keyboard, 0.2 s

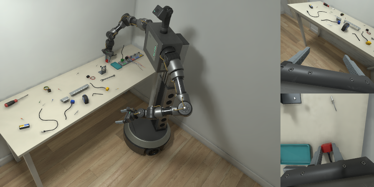R -201 1380 2004, -9 98 -15, -86 -1 51, 31. L -7 1283 1115, -79 55 25, 28 -3 96, 110. Base. Camera 1404, 8 67 74, 99 -12 0

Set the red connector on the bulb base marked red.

R> f2 z15
